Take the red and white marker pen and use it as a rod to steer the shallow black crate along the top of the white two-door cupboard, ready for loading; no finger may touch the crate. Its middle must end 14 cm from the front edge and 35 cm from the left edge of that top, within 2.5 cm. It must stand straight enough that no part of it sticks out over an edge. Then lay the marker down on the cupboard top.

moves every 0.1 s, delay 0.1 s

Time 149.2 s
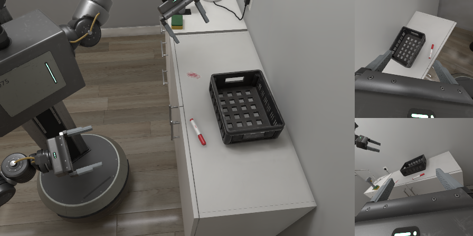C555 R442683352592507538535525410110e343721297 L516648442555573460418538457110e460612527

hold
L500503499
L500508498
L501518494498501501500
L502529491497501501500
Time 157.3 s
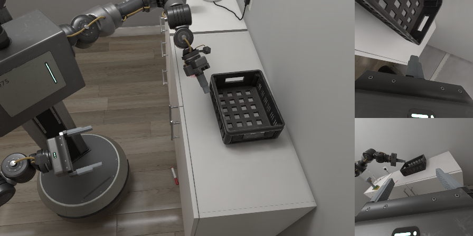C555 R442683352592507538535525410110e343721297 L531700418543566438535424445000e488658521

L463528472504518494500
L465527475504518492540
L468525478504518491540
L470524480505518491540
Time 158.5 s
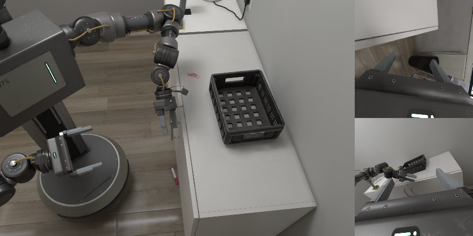C555 R442683352592507538535525410110e343721297 L496731394518566427460437433090e496681507

L477529492503516487500
L477530494502516487500
L478532496502515487500
L479534498502515486500
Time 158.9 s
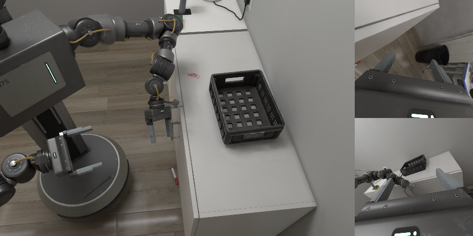C555 R442683352592507538535525410110e343721297 L487743391514566426436449442090e495691504

L480536500503514485500e488525501
L481537502503514484500
L482539506503513484500
L484542510502512483500
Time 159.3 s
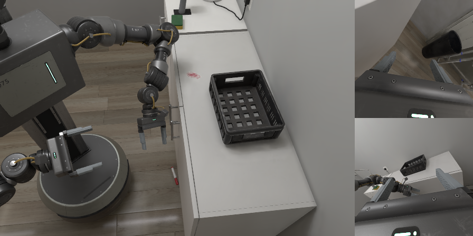C555 R442683352592507538535525410110e343721297 L480757391513567427417467455090e490702504

L485545515503511483500
L488547519503509483500
L490549523503505484500
L493551528503501487500
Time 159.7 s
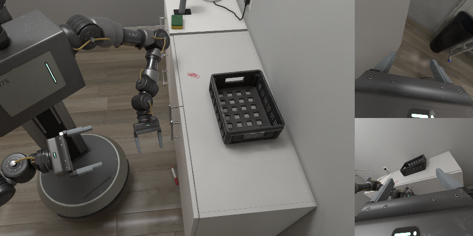C555 R442683352592507538536525410110e343721297 L474775397518566427407488466090e479713509

L495550532502497491500
L498549534501493494500
L501547536500490497500
L503546538500488499500
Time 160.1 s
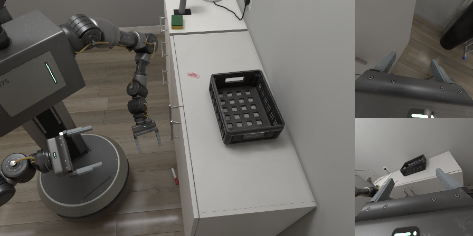C555 R442683352592507538536525410110e343721297 L472796410529565430408500461090e465721515

L504546540500488499500
L505544541500488499500
L506542542500488500500
L507541542500488500500
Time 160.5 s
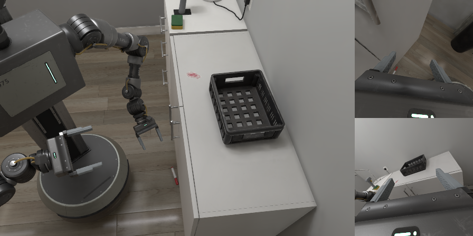C555 R442683352592507538536525410110e343721297 L474814426541565436416500446090e453726518

L507536538500490500500
L506530533500492499500
L504521523500494500500
L503514515
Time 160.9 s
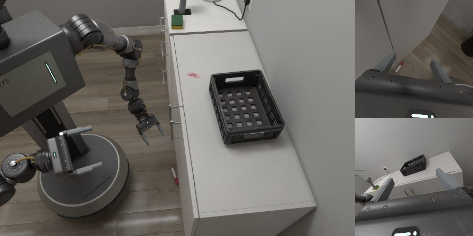C555 R442683352592507538535525410110e343721297 L477827441549564441423500436090e445731517

L502506507500498500500
hold
hold
hold
